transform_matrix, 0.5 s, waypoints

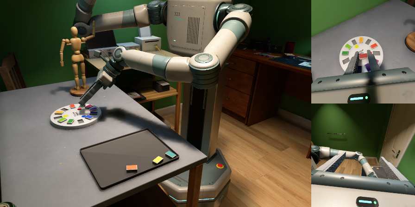R 411 -118 530, 28 93 -22, 95 -31 -10, 128. L 664 -152 74, 52 -47 -71, -67 -74 0, 31. Base. Camera 1177 674 495, -70 -58 -42, -64 77 1
right matrix: 0.158 0.947 0.279 0.411 0.181 -0.306 0.935 -0.118 0.971 -0.097 -0.220 0.530; gripper: 0.128
left matrix: 0.526 -0.674 0.519 0.664 -0.482 -0.739 -0.471 -0.152 0.701 -0.003 -0.713 0.074; gripper: 0.031
base: 0.000 0.000 0.000

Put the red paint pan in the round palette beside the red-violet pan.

right matrix: 0.158 0.947 0.279 0.411 0.183 -0.306 0.934 -0.118 0.970 -0.097 -0.221 0.530
left matrix: 0.452 -0.773 0.445 0.640 -0.550 -0.635 -0.543 -0.208 0.702 0.001 -0.712 0.051; gripper: 0.025
